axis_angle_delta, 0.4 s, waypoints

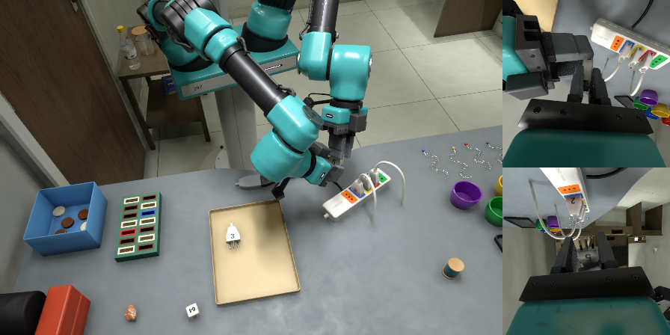R 778 35 148, -12 73 -67, -97 -24 -9, 35. L 767 62 183, 44 -27 -86, -20 90 -38, 12. Camera 1240 -261 799, -63 15 -76, 32 94 -8

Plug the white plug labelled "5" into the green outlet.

right position: 0.0 0.0 0.0; rotation: -0.88 -0.29 0.36 0.4; gripper: 6.8
left position: 0.0 0.0 0.0; rotation: 0.29 0.65 -0.70 0.8; gripper: 0.0
